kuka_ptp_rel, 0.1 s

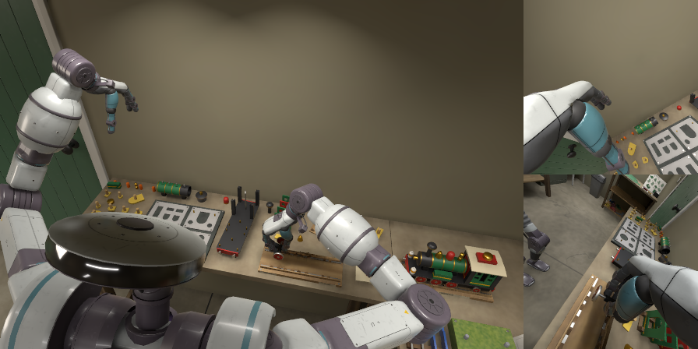R joints 86 55 -60 113 91 -79 -36, 611 -184 81, 0 -19 -98, 2 98 -19, 9, tips 21 44 152, 34 73 154, 9 74 154. L joints 105 52 -30 99 64 -109 27, 727 394 475, 0 0 -100, -100 0 0, 119, tips 22 14 152, 33 -129 154, 9 -130 154. Torso joints 441. Base. Camera -212 -284 1115, 75 15 -64, 21 -98 1

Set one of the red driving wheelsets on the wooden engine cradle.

R: PTP_REL {A1 -0.24, A2 -0.16, A3 -0.05, A4 0.03, A5 -0.15, A6 0.25, A7 -0.25}
R: GRIP(0.0)
L: PTP_REL {A1 -0.02, A2 0.06, A3 0.05, A4 0.00, A5 0.04, A6 0.02, A7 -0.03}
